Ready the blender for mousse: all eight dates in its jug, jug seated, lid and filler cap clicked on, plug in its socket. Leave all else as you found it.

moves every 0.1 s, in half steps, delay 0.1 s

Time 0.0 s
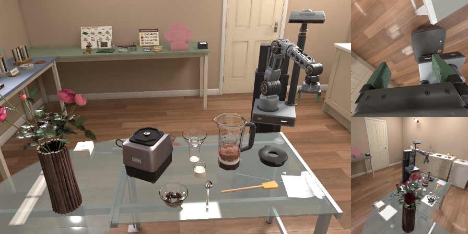C527 R706680638500600500406501533094e681613718

hold
R500496500
R500490500e500490500
R500480500e500478500
R500468500e500466500
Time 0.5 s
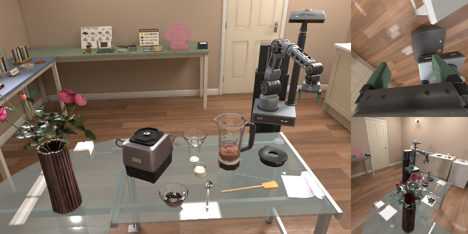C527 R706678638500600500406501533094e681613718

R500460500e500460500
R500450500e500456500
R500446500e499456503
R500450500e501456502
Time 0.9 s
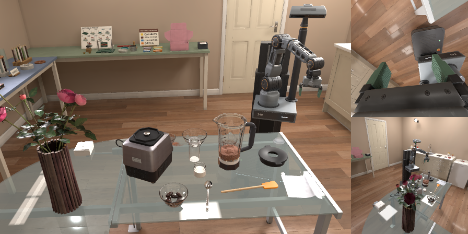C527 R706669638500600500406501533094e681605718

R500458500e500458500
R500458500e500458500
R500456500e500458500
R500458500e500458500
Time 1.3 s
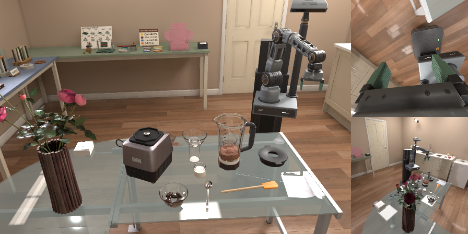C527 R706659638500600500406501533094e681596718

R500458500e500458500
R498460501e500458500
R498458501e500458500
R500460500e500458500
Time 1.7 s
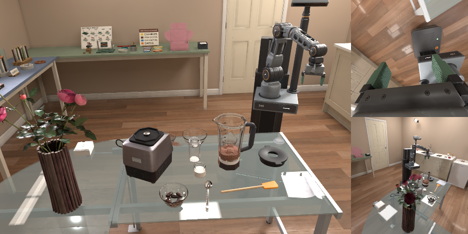C527 R706650638500600500406501533094e681587718

R500458500e500458500
R500460500e500458500
R500458500e500458500
R500460500e500458500
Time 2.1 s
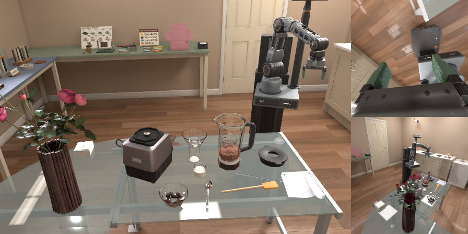C527 R706642638500600500406501533094e681578718

R500458500e500458500
R500456500e500458500
R500458500e500458500
R500458500e500456500
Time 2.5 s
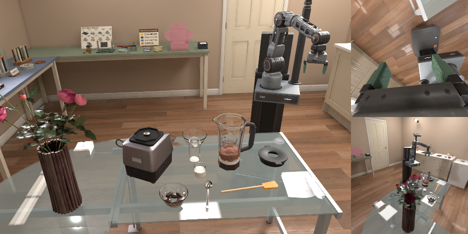C527 R706633638500600500406501533094e681570718

R500460500e500456500
R500464500e499456498
R500474500e501462497
R500484500e499476498
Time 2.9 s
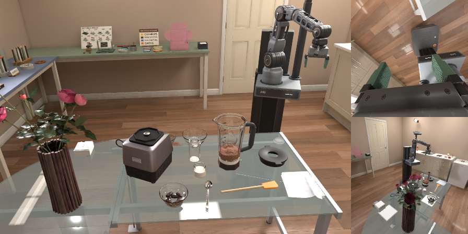C527 R706625638500600500406501533094e681561718

hold
hold
hold
B500500496
B500500489
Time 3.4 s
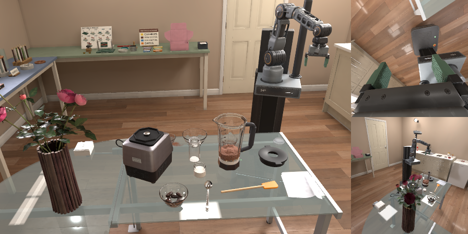C527 R706624638500600500406501533094e681558718

B500500478
R497500499 B500500468
B500500459
B500500451
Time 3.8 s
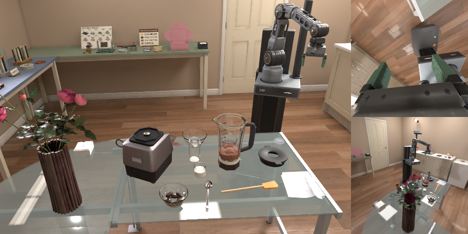C527 R701624637500600500407501538094e680558718

B500500444
R498498501 B500500436
B500500429
B500500424
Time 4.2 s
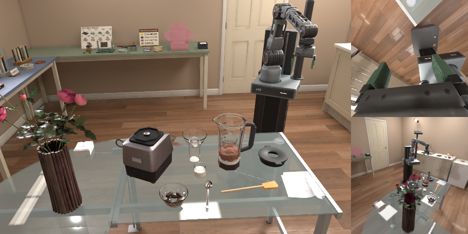C527 R681624636500600500416501554094e675558719

B500500420
B500500418
B500500415
B500500414
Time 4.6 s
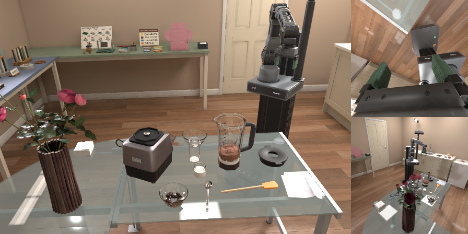C527 R659624638500600499428501570094e671558721

B500500414
B500500415
B500500418
B500500422
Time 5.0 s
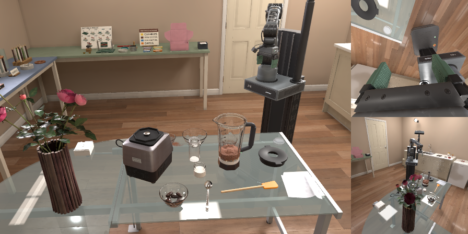C527 R635624647500600499448501585094e666558724

R500500500 B500500427
B500500432
B500500440
B500500448
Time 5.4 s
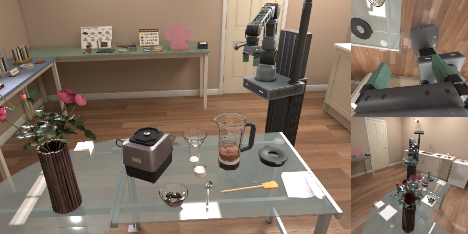C527 R613624661500600499469501595094e661558729

B500500456
B500500465
B500500474
R502500499 B500500484
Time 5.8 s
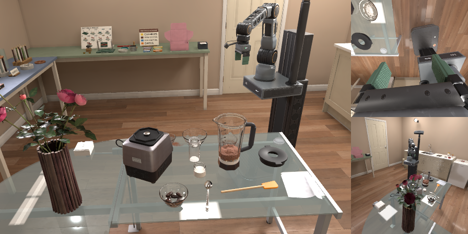C527 R605624669500600499480501598094e660558731

B500500493
hold
hold
B501500500
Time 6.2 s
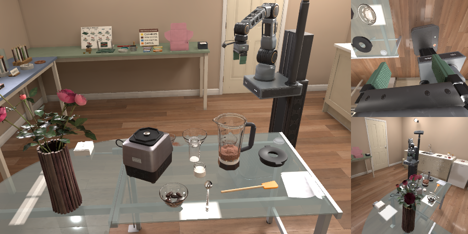C527 R603624671500600499483501599094e660558732

B507500500
B518500500
B532500500
B545500500
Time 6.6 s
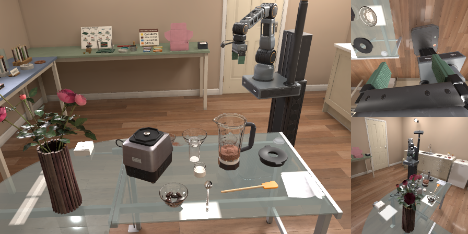C527 R599624671500600499483501599094e657558731

B554500500
B561500500
B565500500
B566500500
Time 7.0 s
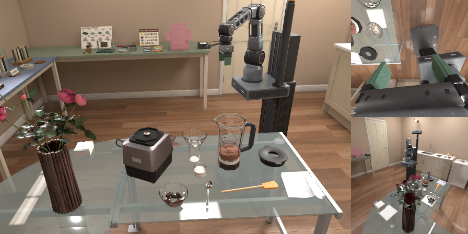C527 R576624667500600499483501599094e636558728

B563500500
B557500500
B549500500
B538500500
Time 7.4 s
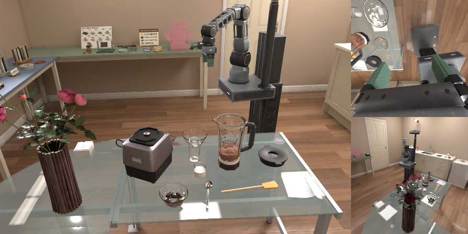C527 R550624662500600499483501599094e610558723

B525500500
B511500500
B505500504
B506500511
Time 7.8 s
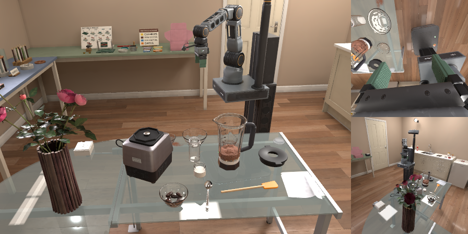C527 R541624661500600499483501599094e599558721

B513500520
B519500529
B525501538
R501500498 B530501547
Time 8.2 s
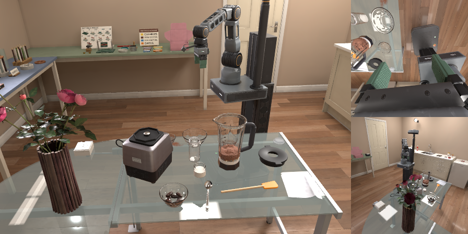C527 R540624655500600499477501597094e595558719

B535502553
B539502558
R500500500 B543503565
B547503571
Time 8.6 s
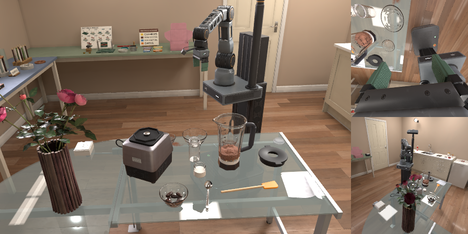C527 R539624639500600499462501592094e583558712

B550504575
B553504578
B555504581
R501500498 B556504582
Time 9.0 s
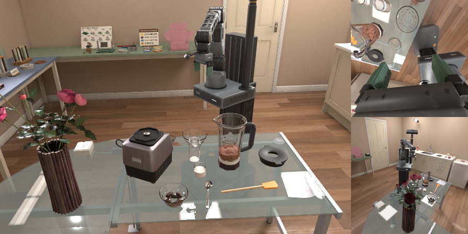C527 R542624617500600499442501581094e569558698

B558505586
B558505586
B557505584
B556504582
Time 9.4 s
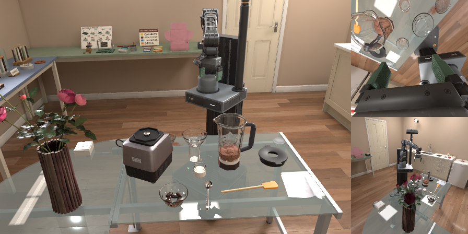C527 R550624593500600499424501565094e556558679

B555504581
B553504578
B550504575
B546504569
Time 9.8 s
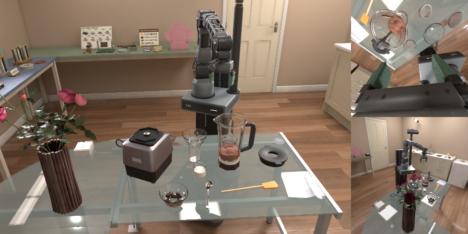C527 R562624574500600500411501545094e548558659

B542503562
B538503554
R498500501 B533502547
B528502541
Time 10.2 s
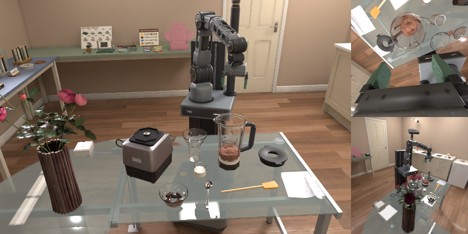C527 R576624560500600500404501527094e546558638

B523502533
B518501525
B512501517
R498500500 B505501509
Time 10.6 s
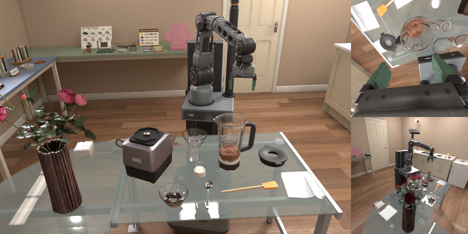C527 R582624556500600500402501520094e546558632

hold
hold
hold
R500500498
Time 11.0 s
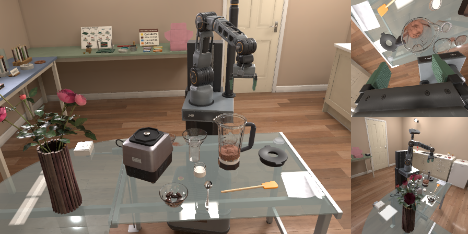C527 R582624555501600500402501519094e546558630

hold
hold
hold
R493508495500498502460 B500500500
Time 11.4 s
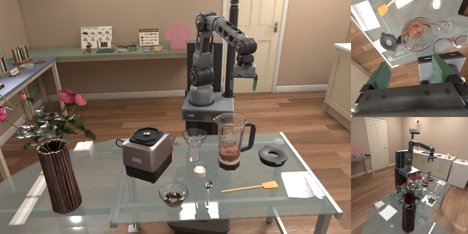C527 R583624555501600500402501519094e546558630

R484518488500496502460
R472536476499492506460
R460552466499490508460
R451566459500488510461
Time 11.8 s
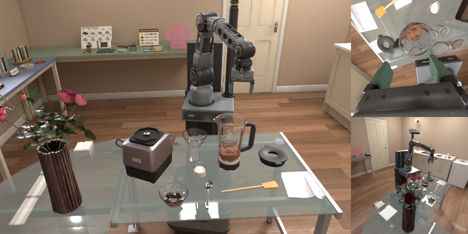C527 R579629552497600499401498515079e547558628

R446570454498486512500
R442574450498484512500
R442574450498484512500
R442574450498484512500
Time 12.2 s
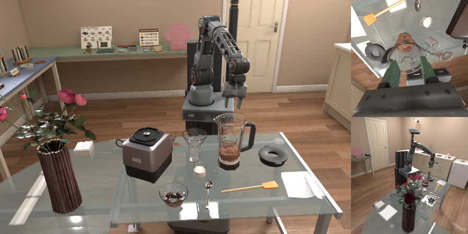C527 R567644542490599498401490505044e549560618

R442574452498484512500
R442576450498484512500
R444574450498484512500
R444570452498484512500
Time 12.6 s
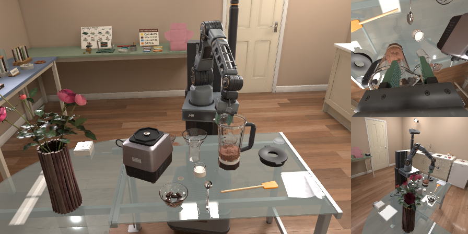C527 R555660532481598496402481494044e549565606

R446568454498486510500
R446570452496486511500
R444572450496484513500
R444574450498484512500
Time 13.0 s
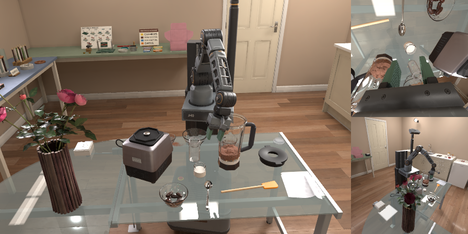C527 R544675522474596492405473484044e548573593

R444574450498484512500
R444574450498484512500
R443574448496484513500
R443572448496486513500
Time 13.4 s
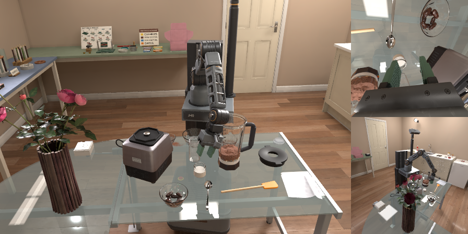C527 R530692510466593487411463472044e544588578

R443572448498486512500
R448568451498486512500
R455558458498486510500
R469542470497490507500
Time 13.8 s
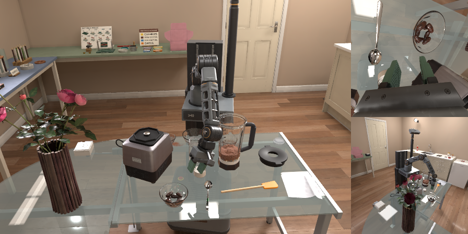C527 R521705501460590483417457465044e541599571

R481526481497494505500
R490512489
hold
R500498498
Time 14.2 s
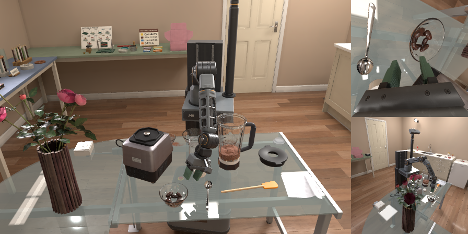C527 R517710498458589480420454463044e539606568

hold
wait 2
R497506496500500500490
R493514493
R484528490
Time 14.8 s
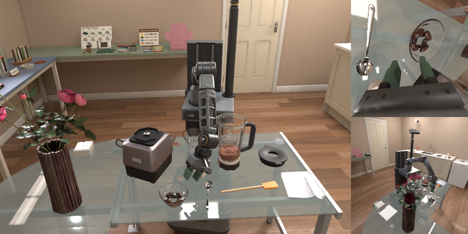C527 R516711497458589480420454463044e539607567

R480540487
R477546483
R476546486
R478540489
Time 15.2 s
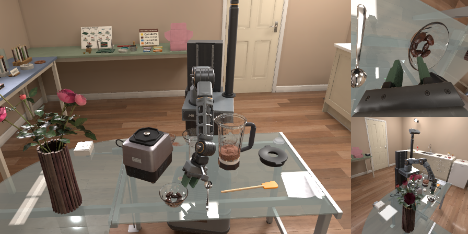C527 R512719494458589481420454462034e537614565

R484532490
R489522494
R493514497
hold
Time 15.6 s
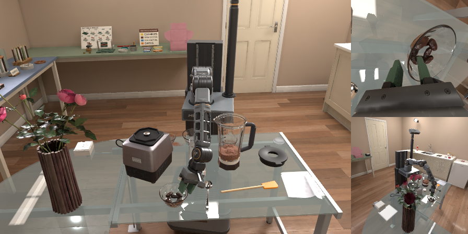C527 R509725493458589480420454463034e535621563

hold
hold
R500500500500500500466
hold
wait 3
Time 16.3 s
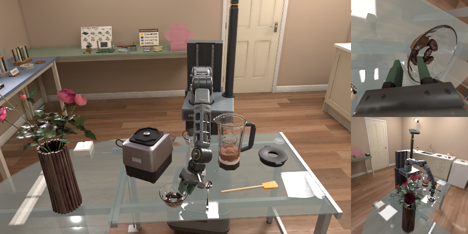C527 R509725493458589480420454463033e535622563

hold
hold
hold
hold
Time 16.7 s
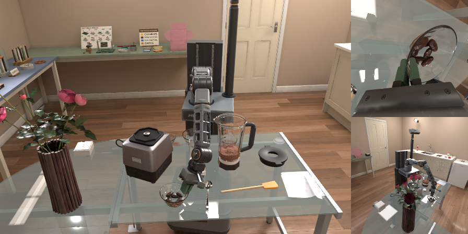C527 R509725493458589480420454463006e535622563

hold
hold
hold
R500494500
R500484500
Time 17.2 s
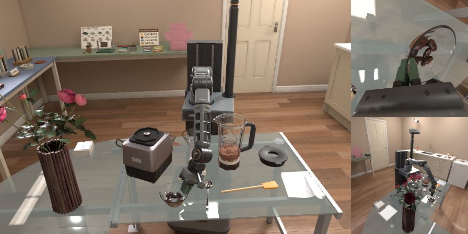C527 R509725493458589480420453463005e535622563

R502466502
R505448503
R515428508
R524416512
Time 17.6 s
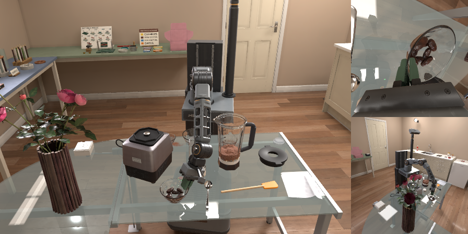C527 R510718493459589481419454463005e535617564

R536408521
R545410528500502502500
R552420533500504502500
R558430534500504500500
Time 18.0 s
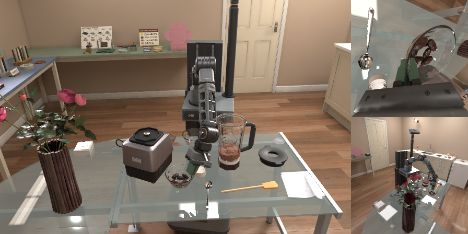C527 R518700498458589481419454463005e539601570

R565438539500506500500
R571442544500508502500
R576444545500510502500
R576444545500510500500
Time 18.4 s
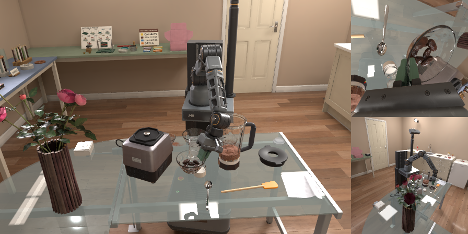C527 R531687507457589483418454467005e546588578

R571446544500508500500
R569450542500508502500
R571448542500508502500
R574446545500508500500
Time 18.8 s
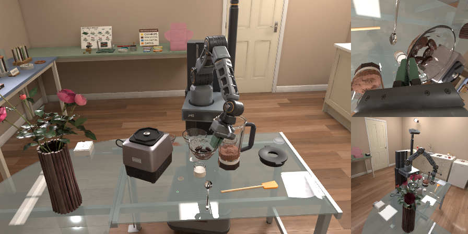C527 R546677516456589486416454472005e552580586

R574444545498508500500
R574446545498510502500
R573444543500510502500
R573446543500508500500
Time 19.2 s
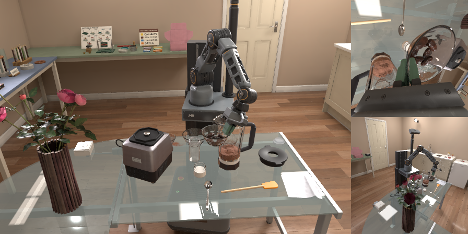C527 R561665525455589488414454478005e558573595

R571446542500508500500
R569448542500508502500
R569448542500508502500
R571448542500508500500
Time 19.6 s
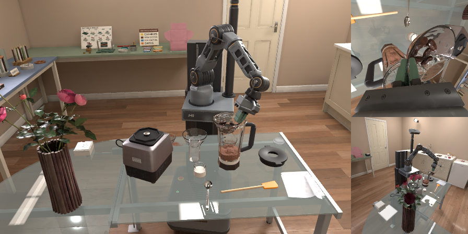C527 R578653535455589492413454483005e562569604

R571452542499510496500
R569460540499510492500
R562474535500510486500
R557484532501512482500
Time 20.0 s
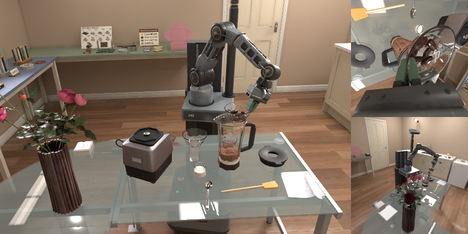C527 R590646543458591494410458488005e564568608

R555492528502514475500
R555498528502514471500
R553500528499514470500
R549500529499514470500
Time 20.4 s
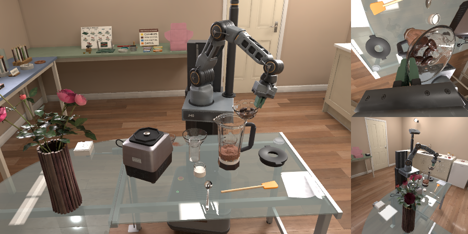C527 R602645549476597498403476497005e564566611

R542500524500512474500
R534500521501510478500
R524498514502506486500
R514498510500504490500
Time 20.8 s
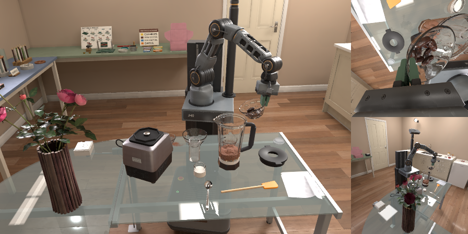C527 R610645554494600500400494505005e563564615

R507498505
hold
R500498500
hold
hold
